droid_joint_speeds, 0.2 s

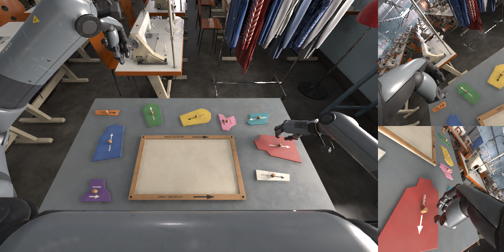R joints -8 68 -6 96 94 -53 -68, 472 -467 48, 13 -13 -98, 53 85 -4, 19, tips 17 29 123, 25 65 125, 6 65 125, -13 41 67. L joints 47 62 -22 123 58 -98 52, 567 215 406, 0 0 -100, -100 0 0, 19, tips 17 -29 123, 25 -65 125, 6 -65 125, -13 -40 67. Torso joints 720. Base. Head 0 56. Camera 121 0 663, 56 0 -83, 0 -100 0

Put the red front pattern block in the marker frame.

[-0.10, -0.02, 0.26, -0.11, 0.46, -0.48, -0.15, 0.80, 0.000, 0.000, 0.000, 0.000, 0.000, 0.000, 0.000, 0.000, 0.000, 0.000, 0.000, 0.000, 0.02, 0.00, 0.00, -0.01, 0.01, -0.01, 0.00, 0.80, 0.000, 0.000, 0.000, 0.000, 0.000, 0.000, 0.000, 0.000, 0.000, 0.000, 0.000, 0.000, -0.006, 0.000, 0.000, 0.00, 0.00, 0.00]
